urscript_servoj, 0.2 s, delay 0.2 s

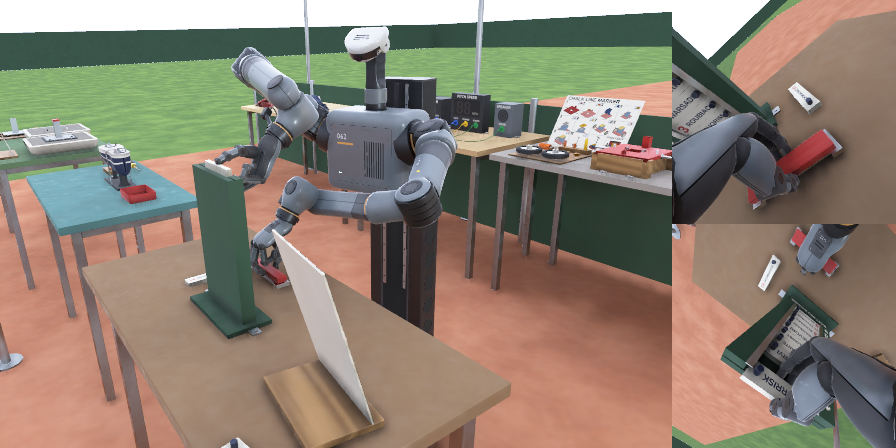R joints 127 37 -102 85 -101 76 91, 632 -8 342, 95 -30 -2, -2 -1 -100, 28, tips 16 24 124, 25 68 125, 6 68 124, -14 43 57. L joints 65 37 -85 122 28 -79 89, 463 -74 31, -1 0 -100, -96 28 1, 28, tips 17 -24 124, 25 -68 125, 6 -69 125, -13 -40 66. Torso joints 585. Base. Camera 1345 895 612, -73 -60 -34, -63 78 -3
servoj([2.2211, 0.6513, -1.7775, 1.4831, -1.7623, 1.3286, 1.5917]) # right
rq_move(181) # right
set_thumb([0.016, 0.024, 0.124]) # right
set_index([0.025, 0.068, 0.125]) # right
set_middle([0.006, 0.068, 0.124]) # right
set_ring([-0.014, 0.043, 0.057]) # right
servoj([1.1385, 0.6466, -1.4828, 2.1212, 0.4967, -1.3756, 1.5589]) # left
rq_move(181) # left
set_thumb([0.017, -0.024, 0.124]) # left
set_index([0.025, -0.068, 0.125]) # left
set_middle([0.006, -0.069, 0.125]) # left
set_ring([-0.013, -0.040, 0.066]) # left
set_torso([0.585])
set_base([0.000, 0.000, 0.0000])

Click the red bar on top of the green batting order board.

servoj([2.2193, 0.6501, -1.7779, 1.4833, -1.7634, 1.3270, 1.5939]) # right
rq_move(166) # right
set_thumb([0.016, 0.021, 0.124]) # right
set_index([0.026, 0.072, 0.125]) # right
set_middle([0.006, 0.072, 0.125]) # right
set_ring([-0.013, 0.043, 0.056]) # right
servoj([1.1382, 0.6465, -1.4827, 2.1203, 0.4970, -1.3750, 1.5586]) # left
rq_move(226) # left
set_thumb([0.018, -0.036, 0.121]) # left
set_index([0.025, -0.062, 0.123]) # left
set_middle([0.006, -0.063, 0.123]) # left
set_ring([-0.013, -0.040, 0.063]) # left
set_base([0.000, 0.000, -0.0002])
